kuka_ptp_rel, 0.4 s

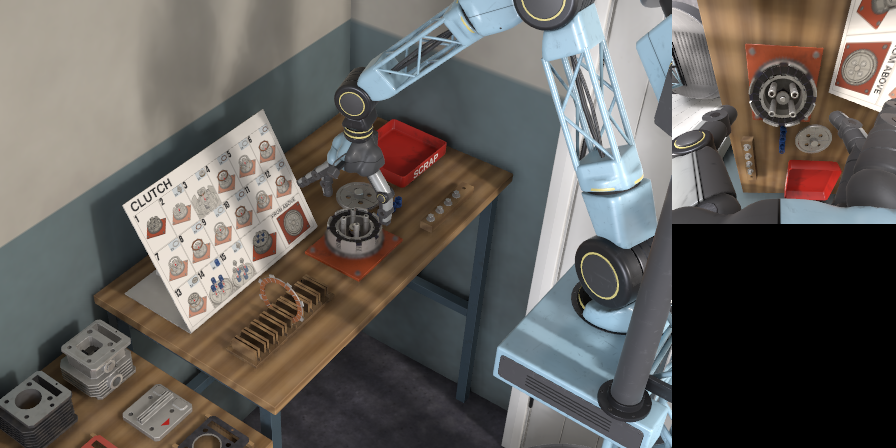R joints 17 26 24 113 -15 44 14, 652 28 130, 1 0 -100, 100 3 1, 129, tips 0 -77 176, 30 125 157, 0 75 178, -30 123 159. Torso joints 487. Base. Camera -359 1367 1486, 48 -60 -65, -78 -63 1

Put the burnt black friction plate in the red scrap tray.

PTP_REL {A1 -0.17, A2 0.00, A3 -0.02, A4 0.28, A5 -0.08, A6 -0.29, A7 0.26}
GRIP(129.1)
